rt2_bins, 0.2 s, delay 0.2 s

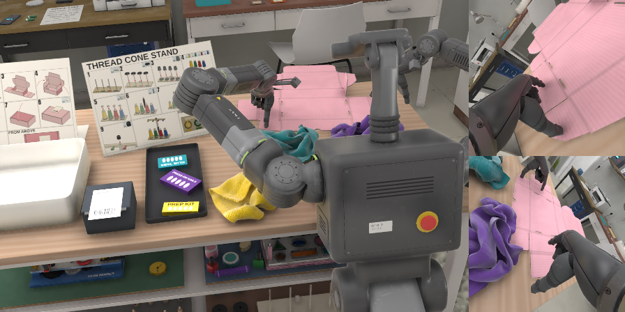R 594 -207 80, 5 -4 -100, 61 79 0, 69, tips 15 -12 123, 15 102 125, 6 43 74, -10 40 66, -21 39 60. L 664 177 14, 1 5 -100, -98 20 0, 69, tips 17 9 123, 15 -105 124, 6 -44 74, -10 -40 66, -21 -39 59. Base. Camera -812 390 856, 83 -5 -56, -10 -99 -5

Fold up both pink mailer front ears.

0 128 128 128 128 128 128 70 128 128 128 128 128 128 128 128 128 128 128 128 128 128 128 128 128 128 128 128 128 74 128 128 128 128 128 128 128 128 128 128 128 128 128 128 128 128 128 128
